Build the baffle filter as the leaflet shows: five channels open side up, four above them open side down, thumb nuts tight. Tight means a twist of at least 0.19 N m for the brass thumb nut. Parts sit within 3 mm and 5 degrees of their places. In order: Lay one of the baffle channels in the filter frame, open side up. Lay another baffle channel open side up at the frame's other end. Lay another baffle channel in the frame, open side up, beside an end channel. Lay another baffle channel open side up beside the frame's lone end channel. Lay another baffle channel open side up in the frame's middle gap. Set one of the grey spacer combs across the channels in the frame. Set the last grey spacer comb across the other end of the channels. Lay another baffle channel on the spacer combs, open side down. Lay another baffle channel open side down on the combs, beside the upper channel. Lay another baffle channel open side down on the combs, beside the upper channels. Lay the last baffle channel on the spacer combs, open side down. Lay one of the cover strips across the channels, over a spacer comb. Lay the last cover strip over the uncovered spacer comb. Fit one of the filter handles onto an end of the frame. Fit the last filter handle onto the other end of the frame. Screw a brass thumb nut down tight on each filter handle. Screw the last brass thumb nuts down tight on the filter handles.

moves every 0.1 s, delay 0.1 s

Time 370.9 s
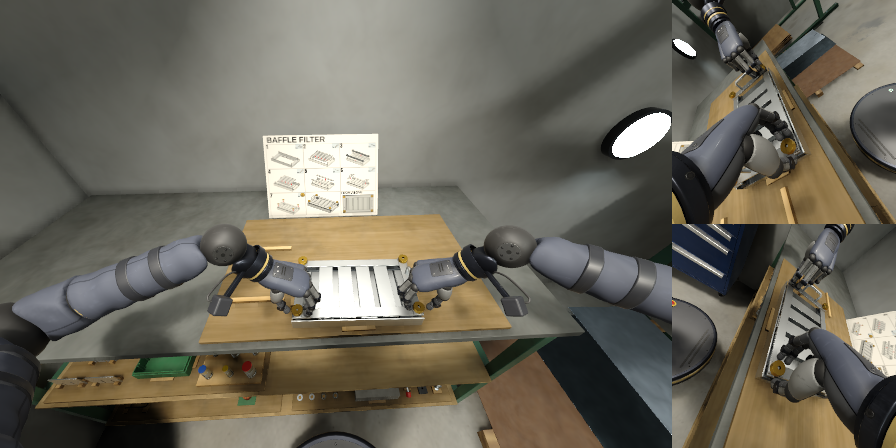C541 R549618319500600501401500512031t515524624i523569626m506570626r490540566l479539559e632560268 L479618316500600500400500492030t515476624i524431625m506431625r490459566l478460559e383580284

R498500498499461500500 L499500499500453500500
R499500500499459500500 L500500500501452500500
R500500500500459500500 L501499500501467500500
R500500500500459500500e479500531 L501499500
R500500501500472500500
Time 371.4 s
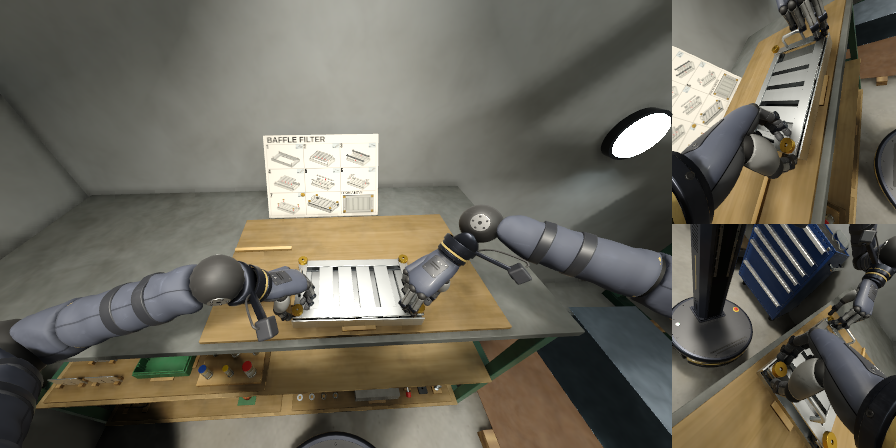C541 R549618318500600500418500442031t515524624i523569626m506570626r490540566l479539559e623562284 L479618316500600500429500429030t515476624i524431625m506431625r490459566l478460559e384586282

R500500501500489499500 L499500500500500500500
hold
hold
hold
hold
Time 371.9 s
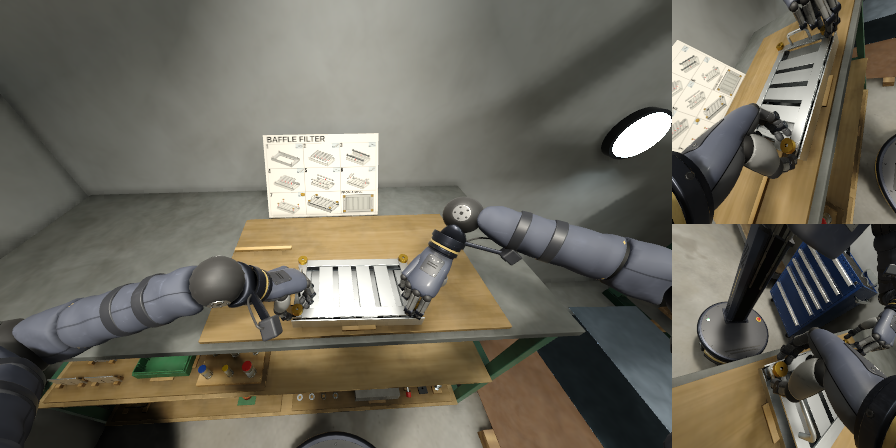C541 R549618318501600500430501429031t515524624i523569626m506570626r490540566l479539559e621562287 L479618316500600500430500429030t515476624i524431625m506431625r490459566l478460559e384586282

hold
L499501500
hold
hold
R499500500t500502500i500497500m500497500 Lt500498500i500502500m500503500
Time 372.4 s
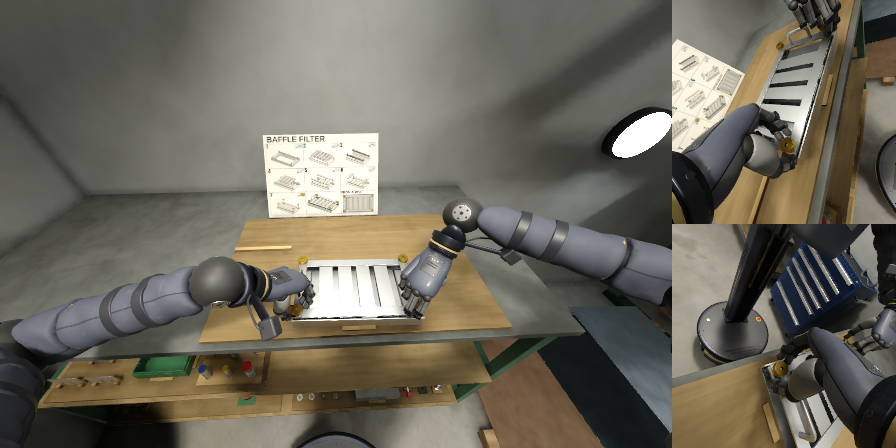C541 R549618318501600500430501429031t515524624i523569626m506570626r490540566l479539559e621562287 L479618316500600500430500429030t515476624i524431625m506431625r490459566l478460559e384586281

Rt500505500i500494500m500494500 Lt500495500i500504500m500505500
Lm500505500
Rt500505500i500494500m500494500 Lt500496500i500504500m500505500
Rt500504500i500499499m500499499 Lt500496500i500499500m500501500
Rt500503499i500496499m500497499 Lt500499500i500499500
Rt501513496i499491497m500493497r500500498l500500498 Lt500491498i499505499m500505498r500500499
R500500500500501501500t502523492i498486496m499488495r500500497 L500500500500501500500t501482494i498510498m500511496r500500497l501500498
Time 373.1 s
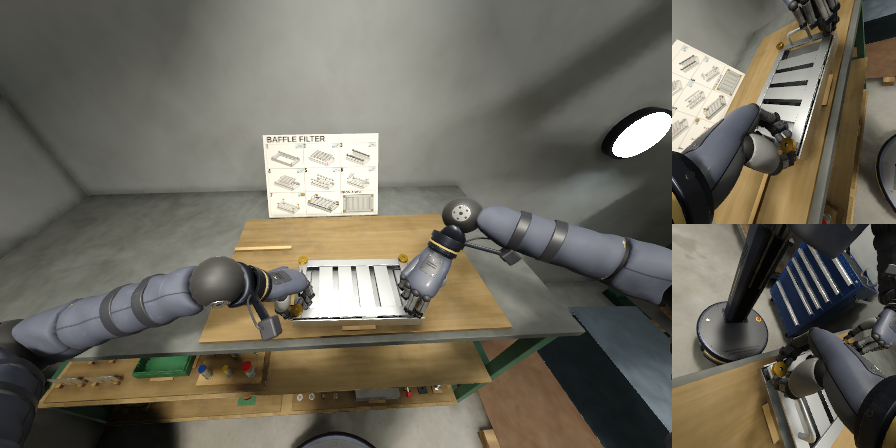C541 R549618318501600500429501429021t515529624i524565626m506564626r490540566l479539559e621562287 L479618316500600500430500429022t515471625i524433625m506435626r490459566l478460559e384586281

R500499500500507501500t503525490i498485495m499487494l501500497 L500500500500507500500t502474490i498514496m499515494
R500499500500514500500t503525490m499487494r500500497 L500500500500513500500r500500497l501499497
R500499500500517500500r500500497l501501498 L500499500500516500500t502475490i498513496m499514494r500500497
R500499500500517500500t504525491i497486495l500500498 L500499500500517500500l500500498
R500499500500517500500r500500497l500500498 L501500499500518500500r500500497l500500498
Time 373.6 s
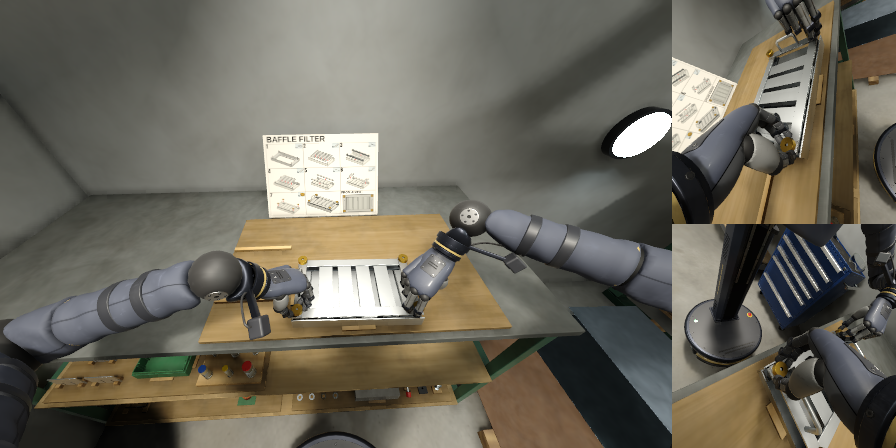C541 R549618318500600500417500445017t513531623i525563625m505563625r490540561l479540556e625562282 L478618316500600500417500444017t517469624i523436625m505438625r490459562l479460556e382584281

R500499500500516500500 L501499499500516500500t499475491i499514496m501512495l500500498
R500499500500510500500t507525491r500501497l500501498 L501499499500510500500
Lt496475490i499515495r500499497l500499498
Rt510525491r500501498l500501498
Lt494475490i498514495m500510495l500499498
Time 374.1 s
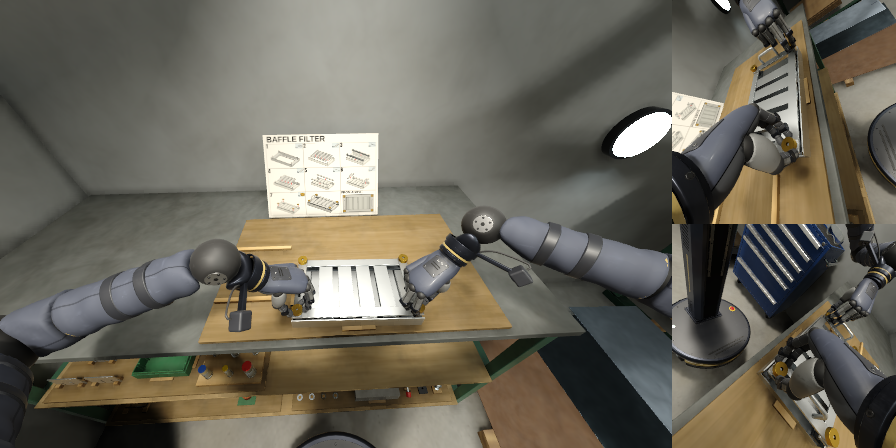C541 R549618318500600499408500460016t511531623i525562625m505563625r490541558l478541553e627562278 L478618317500600500408500460016t521469624i524436626m506439625r490459558l479459553e382582281

R500499500501501500500 L501500497500501500500
R500499500501505500500t511525491i496486495r500501499l500501499 L501500497500505500500t493475490r499499499l500499499
R500499500500509500500 L501500497500510500500
R500499500500511500500 L501500497499512500500t492475490l500500499
R500499500500511500500t512525491r499501499 L501500497499512500500
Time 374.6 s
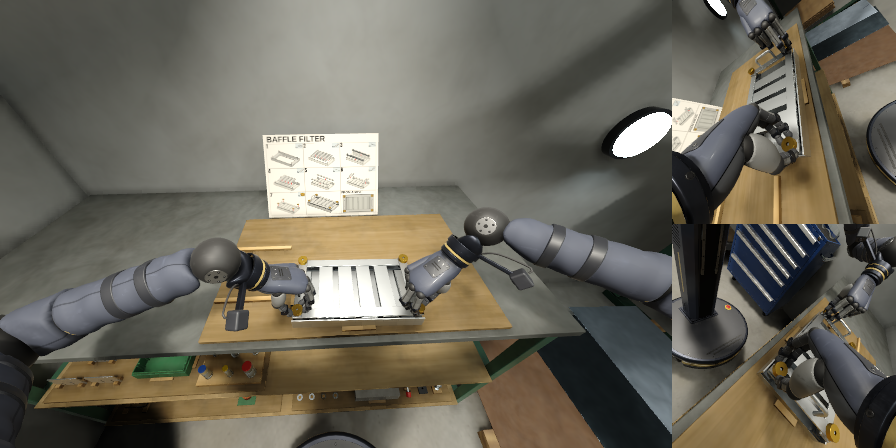C541 R549618318500600500405500468016t511531623i524562625m505563625r490542556l478542551e629561276 L478618317500600500405500468016t520469624i524436625m506439625r490458556l478458551e382582282

R500499500501511500500 L500499498500511500500
R500499500501511500500t514525490 L500500499500510500500t491475490i498512496r500499499
R500499500500507500500 L500500499500507500500
Lt489475490
R500499498500501500500t515526490i497484494m500490496r500501500
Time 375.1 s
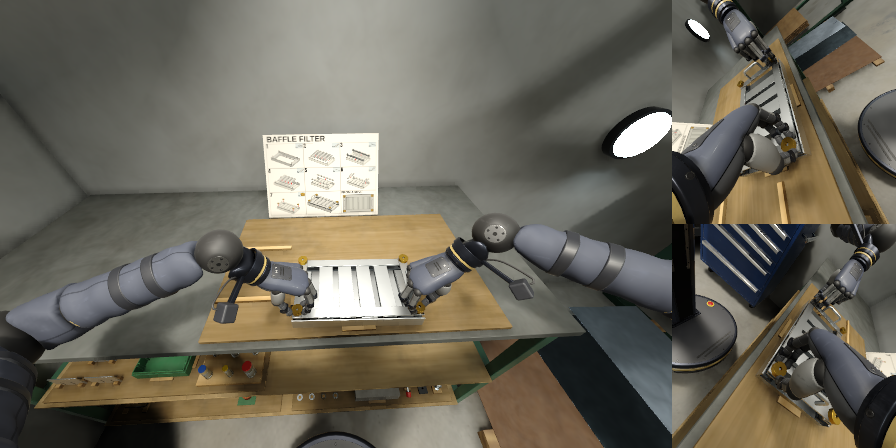C541 R549618318500600500401500483015t511531623i524563625m505561624r490542556l478542551e630561273 L478618317500600501401500483016t518469624i525436625m506439625r490457556l478458551e383582282

hold
R501499498500502500500 L501499497499502500500t496476491i497514496m500510496
R501499498500506500500 L501499497499506500500
R500499498500510500500e504494493 L500499497500511500500t505479492i497514495
R500499498500513500500t516526489i497483494 L500499496500513500500t510483494i497515495
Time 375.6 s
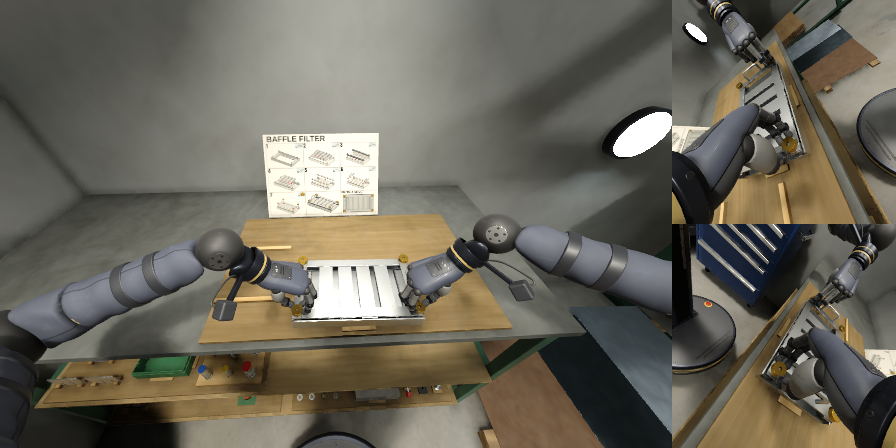C541 R549618318500600500401500489015t511531623i524563625m505560624r490543556l478542551e631560271 L479618317500600500401500489010t505463622i524436625m506441624r490457556l478458551e384582283

R501499497500513500500 L500500496500512500500
R501499497500508500500 L500499495500508501500t510482493i497516494
L500499495
R500499496t517525490i495481493m500493497
Lt510480493m500506497
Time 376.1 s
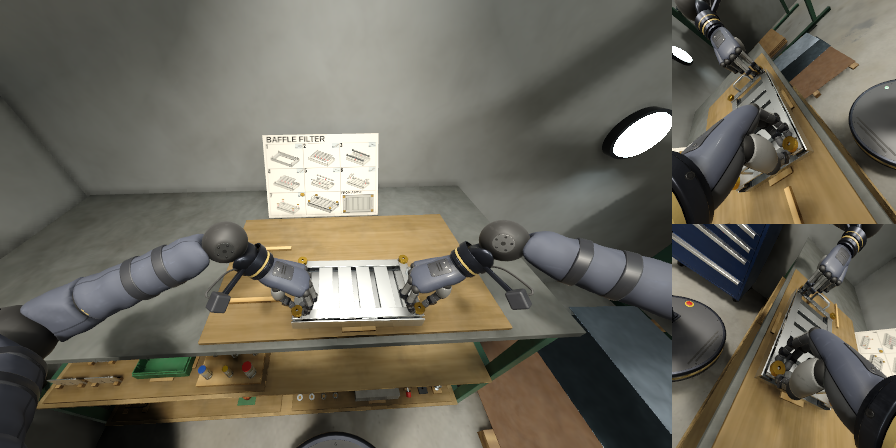C541 R549618318500600500400500502013t512533623i525564626m505558624r490543556l478542551e632560268 L479618317500600500400500502011t508465622i524435625m506442624r490457556l478458551e385582284

R500499497500500500500 L500499497500500500500
Rm501496498
Lt511479492i498517494
hold
hold
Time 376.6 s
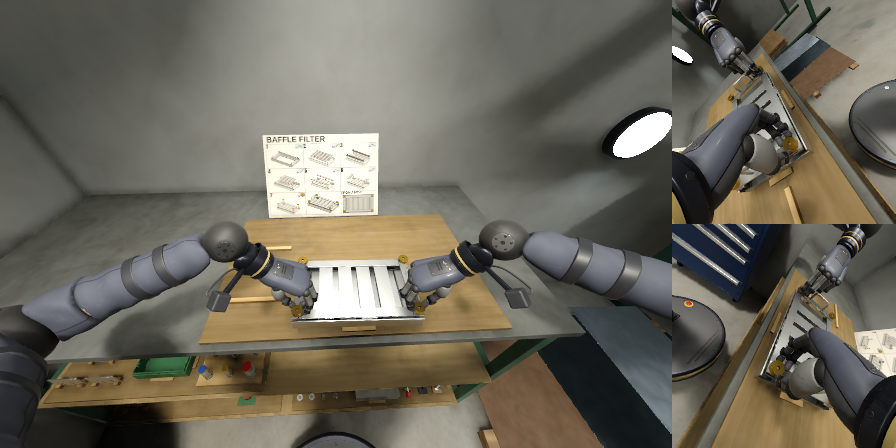C541 R549618319499600500400499502013t513532623i522565626m506557623r490543556l478542551e632560269 L479618317500600500400500502011t509465623i524435625m506443624r490457556l478458551e385582284

hold
Lt512479492m500504498
Rt511521492i499483494m500499500 Lt510482494i497515495
Rt505509498i500493498 Lt504492498i498506498m500501499
Rt500499500i500501500m500501500 Lt499500500i500499500m500499500
Rt500498500i499502500m500502500 Lt500502500i500498500m500498500
R500499495t501497500i499503500m500503500 Lt501503500i501497500m500497500
Rt502497500i499503500m500504500 L500499497t501504500i500497500m500496500
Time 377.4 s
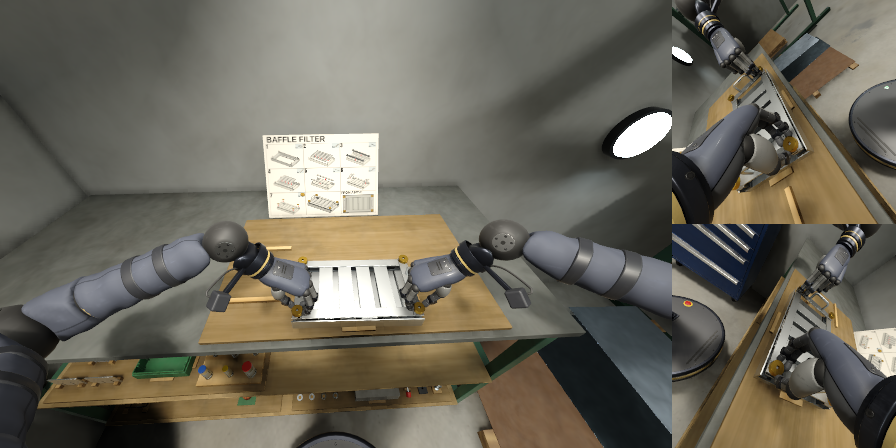C541 R549618319499600500400499503017t512530624i522567626m506558623r490543556l478542551e632560269 L479618317500600501400500502015t508468623i525433625m506441624r490457556l478458551e385582285

Rt502494500i501504500m500509501r500498503l501498502 Lt504507501i500496500m500491501r500501504l500501503
Ri502502499m500511501r500497504l500499503 Lt506507501i499499500m501490501
Rt501497501i502500500m500511502r500498506l501498505 Lm501492501r500502507l501502506
Rm500505501l500500504 Lt503502501m500497501r500500504l501501504
Ri501499500m500500501l500499502 Lr500499504l500500503
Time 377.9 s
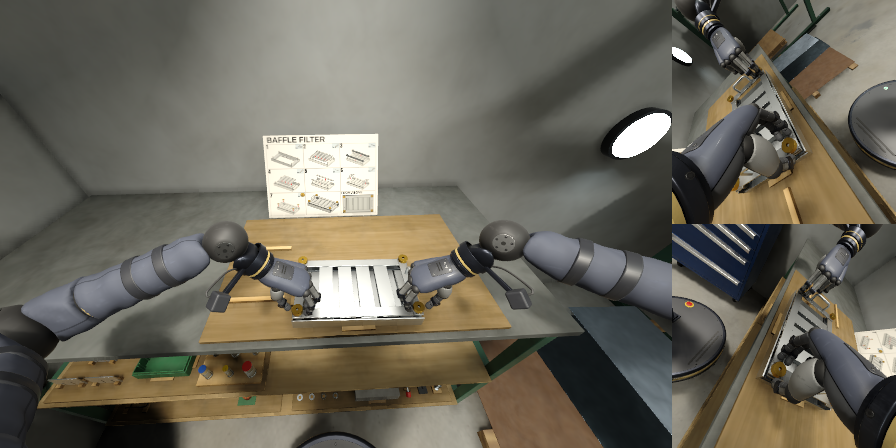C541 R549618318500600500400500502031t515524624i523570626m506571625r490540561l478540555e632560269 L479618317500600500400500502030t514476624i524431625m506430625r490459561l478460555e385582285

Rr500500502l500500502 Lm500501500r500500502l500500502
Rr500500502 Lr500500502
Rr500500502
Rr500500502l501500502 Lr500501501l501500501
Rr500500502 Lr500501501
hold
Rl500499501 Lr500501501l500501501
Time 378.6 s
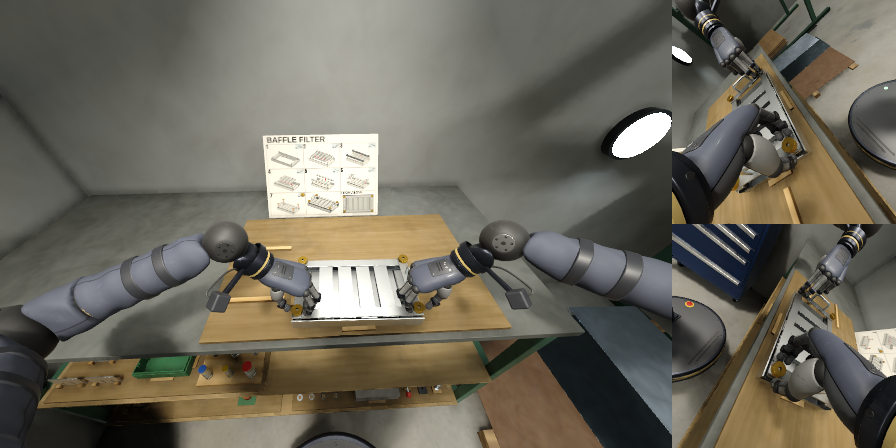C541 R549618318500600500400500502030t515524625i524569626m506569625r490540566l478539560e632560269 L479618317500600500400500502030t515476625i524431625m506430625r490460566l478461560e385582285

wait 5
L500499500499501500500
hold
L500500500500500500500
hold
Rt500494500i500506500m500506500 L500500500t500506500i500494500m500494500
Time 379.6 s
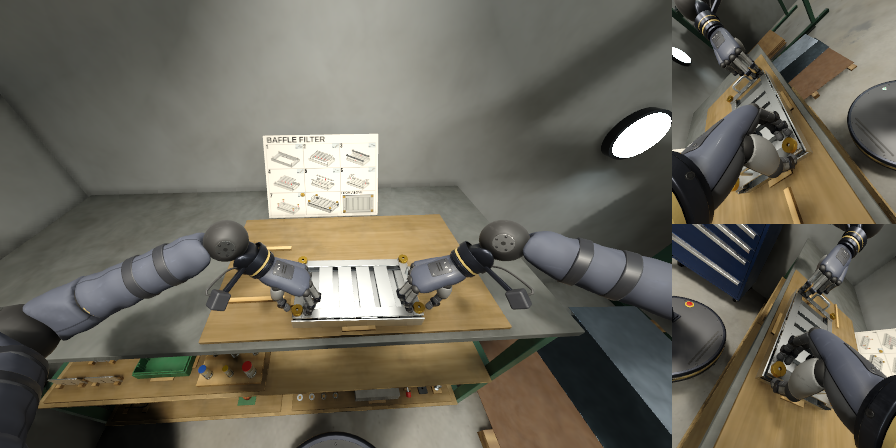C541 R549618318500600500400500502030t515524625i524569626m506569625r490540566l478539560e632560269 L479618317500600500400500503030t515476625i524431625m506430625r490460566l478461560e385582285

Rt500492500i500508500m500508500 Lt500508500i500492500m500492500
hold
hold
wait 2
L500500499
R500500499 L500500498
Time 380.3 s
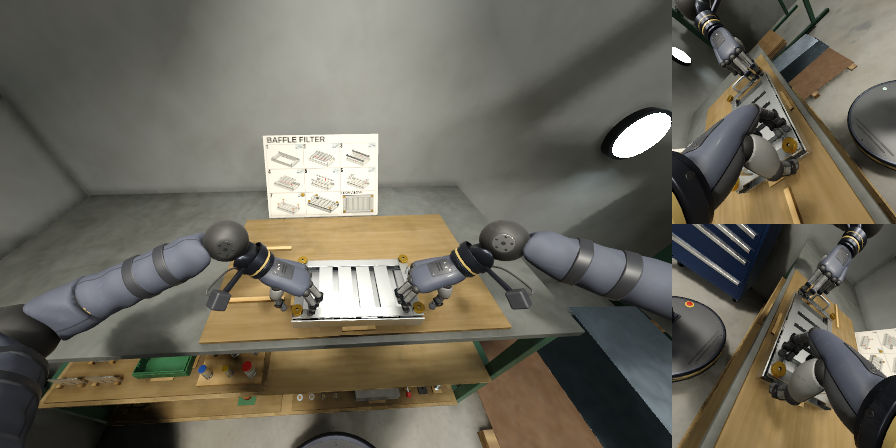C541 R549618318500600500400500502046t515517625i524577626m506577625r490540566l478539560e632560269 L479618317500600500400500503046t515484625i524423625m506422625r490460566l478461560e385582285

R500499498500501499500 L500499497
R500499498
R500499499
R500499500 L499499500
R500496500 L500496500
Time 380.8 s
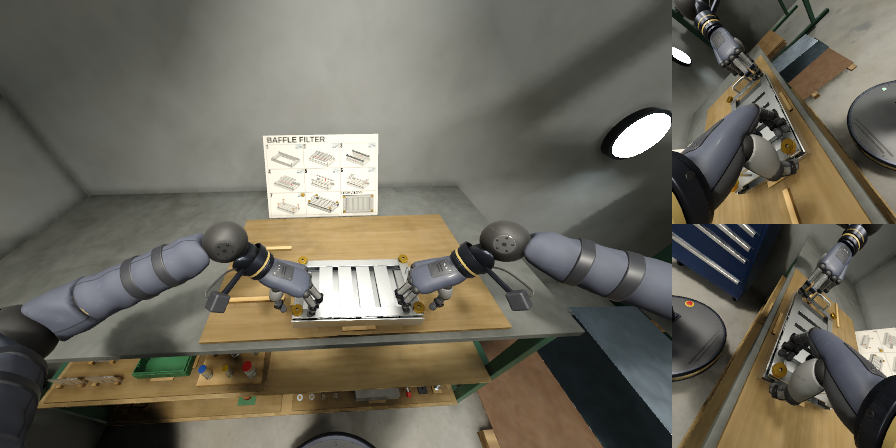C541 R549618318500600500400500503046t515517625i524577626m506577625r490540566l478539560e632560269 L479618316500600500400500503046t515484625i524423625m506422625r490460566l478461560e385582285

R500490500 L500490500
R505484501500502500500 L495484500500498500500
R517477503500505500500 L484477502500493500500
R529473505500509500500 L471473504500488500500
R540474507500513500500 L459474505500484500500
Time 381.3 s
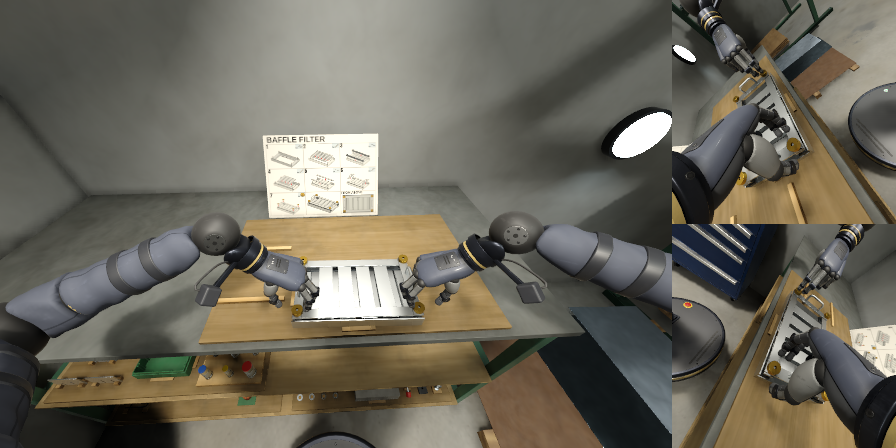C541 R554609319500600500400500508046t515517625i524577626m506577625r490540566l478539560e635557263 L474609317500600500400500496046t515484625i524423625m506422625r490460566l478461560e380577281

R545478508500515500500 L453478505500482500500
R546480508500514500500 L454480506500482500500
R542482508500513500500 L458482506500483500500
R535485507500511500500 L465486505500486500500
R526490505500508499500 L474490504499489501500
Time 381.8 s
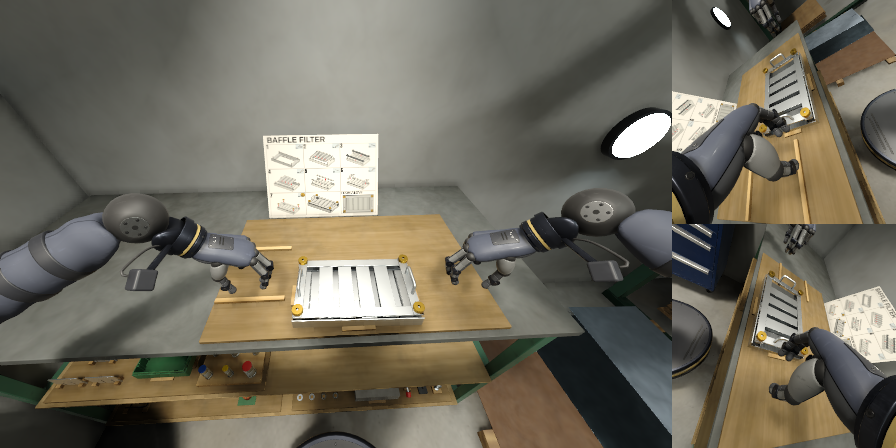C541 R577598323500600500406500534046t515517625i524577626m506577625r490540566l478539560e639554248 L450598320501600500407501464046t515484625i524423625m506422625r490460566l478461560e367566263

R517494504500505499500 L483493503499493501500
R510496503500503500500 L490496502500496500500
R504498501500502500500
hold
hold
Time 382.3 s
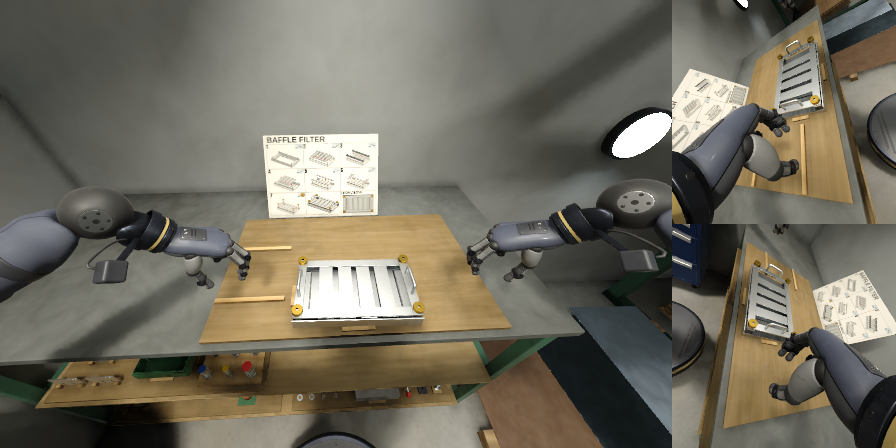C541 R584595324500600500409500541046t515517625i524577626m506577625r490540566l478539560e639554246 L444595321500600500410500456046t515484625i524423625m506422625r490460566l478461560e366564259

hold
hold
hold
hold
hold
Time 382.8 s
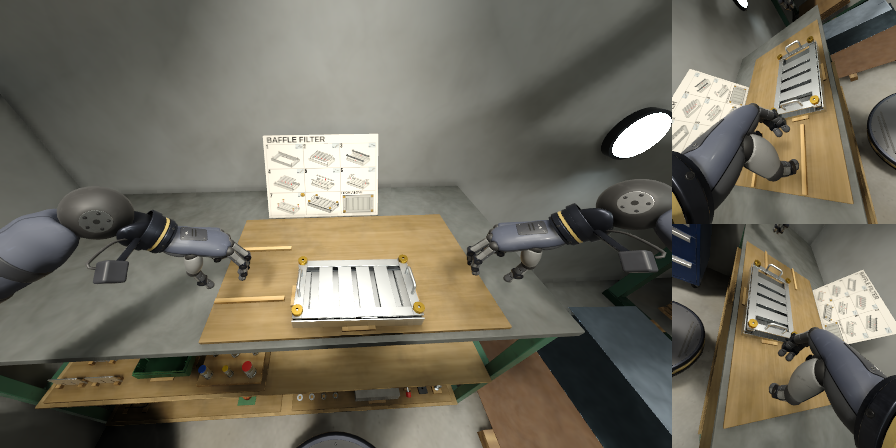C541 R584595324500600500409500541046t515517625i524577626m506577625r490540566l478539560e639554246 L444595321500600500410500456046t515484625i524423625m506422625r490460566l478461560e366564259

hold
hold
hold
hold
hold
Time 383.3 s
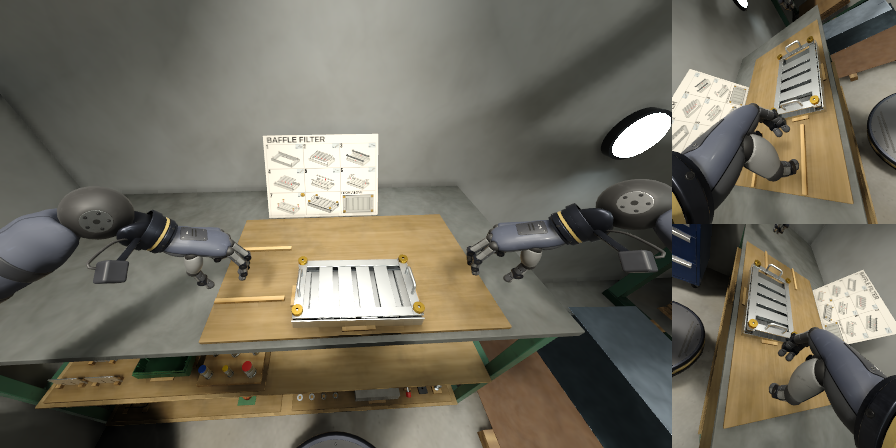C541 R584595324500600500409500541046t515517625i524577626m506577625r490540566l478539560e639554246 L444595321500600500410500456046t515484625i524423625m506422625r490460566l478461560e366564259

done
